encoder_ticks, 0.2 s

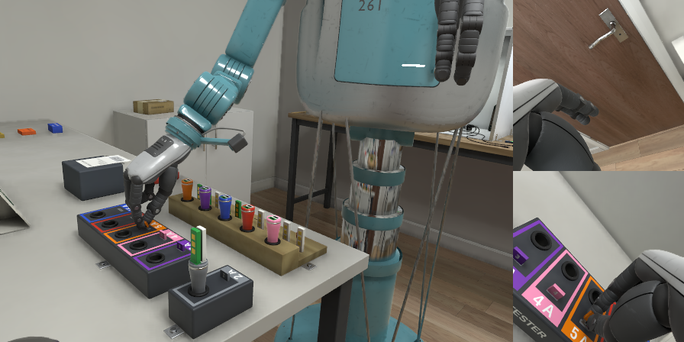R joints 12 22 -22 94 -11 -69 50, 478 -306 56, 0 -14 -99, 91 -41 6, 0, tips 12 48 121, 16 59 126, 7 45 63. L joints 72 31 -72 121 39 -98 77, 463 93 310, 0 0 -100, -100 0 0, 96, tips 15 12 123, 21 -106 124, 4 -106 125. Torso joints 360. Base. Camera 947 70 313, -89 -36 -28, -39 92 4
2187,2304,1793,3116,1917,1257,2617,0,12,48,121,16,59,126,7,45,63,2867,2405,1233,3422,2487,929,2920,96,15,12,123,21,-106,124,4,-106,125,360,0,0,2048

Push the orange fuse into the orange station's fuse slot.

2185,2302,1790,3098,1921,1267,2618,0,19,73,107,23,24,107,7,45,62,2869,2403,1233,3419,2488,928,2919,96,15,12,123,21,-106,124,4,-106,125,360,0,0,2048
